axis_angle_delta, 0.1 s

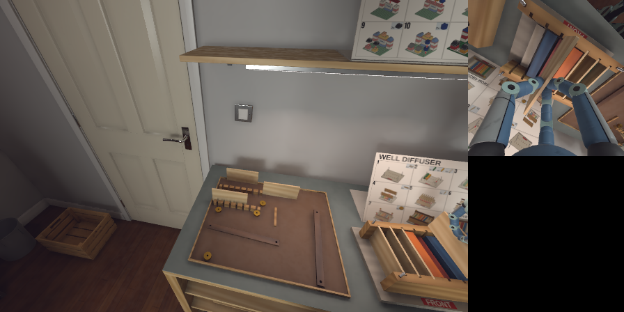R 485 -346 1068, 1 -6 -100, -8 99 -6, 3, tips 0 -13 147, 6 5 145, -6 5 146. Base. Camera 55 229 1574, 78 18 -60, 22 -98 0

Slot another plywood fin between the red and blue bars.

position: -0.1 -0.5 -0.5; rotation: -0.99 -0.14 0.06 0.3; gripper: 0.0; thumb: 0.0 0.9 -0.4; index: -0.8 -0.6 -0.5; middle: 0.9 -0.7 -0.7
base: 0.0 0.0 0.0
